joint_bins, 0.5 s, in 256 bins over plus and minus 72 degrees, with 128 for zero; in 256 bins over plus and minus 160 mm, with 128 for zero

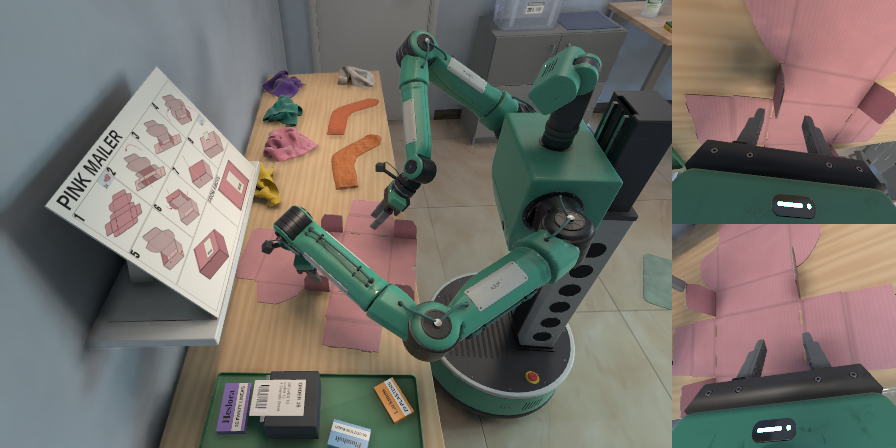R joints 125 9 -119 121 -112 58 -55, 511 49 893, 58 16 -80, 1 -98 -19, 54. L joints 85 41 -71 79 99 -104 38, 654 262 907, -17 -21 -96, -2 -98 22, 56. Torso joints 486. Base. Camera 491 931 1734, 11 -71 -70, -99 -11 -5

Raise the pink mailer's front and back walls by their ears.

132 100 124 144 109 167 170 132 137 115 106 106 132 121 118 129 128 128 128 128
